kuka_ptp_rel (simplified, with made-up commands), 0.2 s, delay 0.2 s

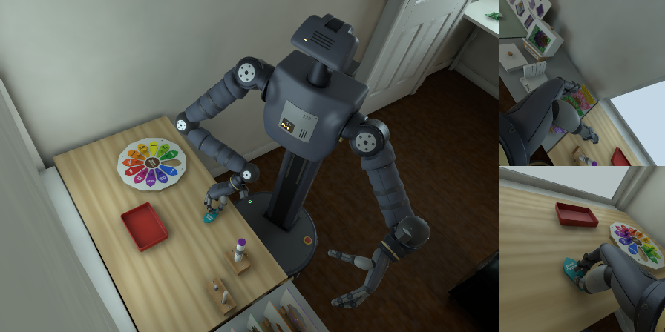R joints 34 33 -97 118 -5 -110 150, 349 -143 27, 28 10 -95, 55 -83 7, 7, tips 15 34 125, 24 56 126, 6 56 126, -10 41 63, -21 39 57. L joints 23 49 20 118 67 -90 89, 520 349 447, 42 -79 -45, -73 -59 35, 96, tips 15 12 123, 21 -106 124, 4 -106 125, -13 -107 122, -28 -104 102. Torso joints 747. Base. Camera 992 291 1317, -56 -28 -78, -57 81 12

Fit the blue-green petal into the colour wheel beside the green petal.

R: PTP_REL {A1 2.08, A2 2.04, A3 -0.31, A4 3.77, A5 0.36, A6 -0.59, A7 -1.92}
R: GRIP(0.0)
L: PTP_REL {A1 0.01, A2 0.00, A3 -0.04, A4 0.09, A5 -0.03, A6 -0.01, A7 0.07}
